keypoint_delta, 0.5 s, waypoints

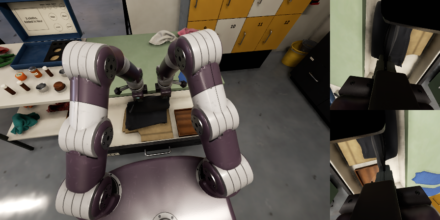R -3 648 496, -3 98 19, -13 -19 97, 5. L -134 648 478, -2 98 19, 14 19 -97, 10. Base. Head -8 58. Camera 864, 0 85 53, 100 0 0

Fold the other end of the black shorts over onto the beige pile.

R503515478501501495503504486 L502516478502499494503503486 B500500500
